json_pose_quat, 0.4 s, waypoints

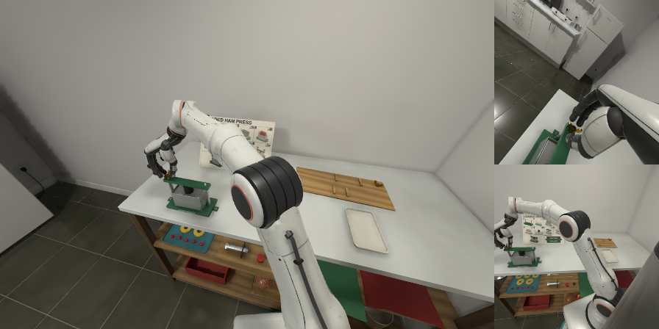R 608 464 170, -1 1 -100, 29 96 0, 27, tips 22 42 177, 34 91 178, 9 90 178, -14 58 86, -31 57 77. Base. Camera 29 154 625, 81 -4 -59, -5 -100 0
{"arm": {"position": [0.608, 0.464, 0.170], "rotation": [0.005, -0.147, -0.989, -0.003], "gripper": 0.027, "thumb": [0.022, 0.042, 0.177], "index": [0.034, 0.091, 0.178], "middle": [0.009, 0.090, 0.178], "ring": [-0.014, 0.058, 0.086], "little": [-0.031, 0.057, 0.077]}, "base": [0.000, 0.000, 0.000]}

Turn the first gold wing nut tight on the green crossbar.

{"arm": {"position": [0.609, 0.465, 0.170], "gripper": 0.031, "thumb": [0.022, 0.039, 0.177], "index": [0.034, 0.093, 0.178], "middle": [0.009, 0.093, 0.178], "ring": [-0.014, 0.058, 0.090], "little": [-0.030, 0.056, 0.083]}}
